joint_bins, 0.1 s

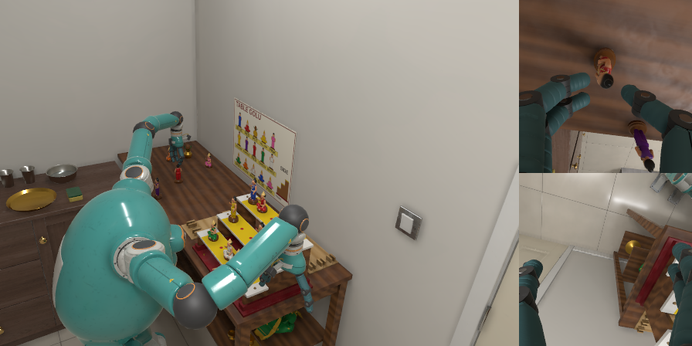R joints 106 101 -65 101 111 -108 -93, 402 -418 1139, 1 0 -100, -53 85 -1, 126, tips 0 -75 145, 12 75 146, -12 74 146. L joints 115 107 -135 42 -52 80 -121, 271 793 978, 0 0 -100, 35 -94 0, 31, tips 0 25 145, 12 -23 146, -12 -24 147. Torso joints 453. Base. Camera 44 -1161 1907, 30 84 -45, 95 -31 5

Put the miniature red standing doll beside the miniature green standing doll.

127 128 128 128 128 129 128 255 128 128 128 128 128 128 128 128 128 93 127 157 130 132 123 127 64 128 128 128 128 128 128 128 128 128 129 128 128 128
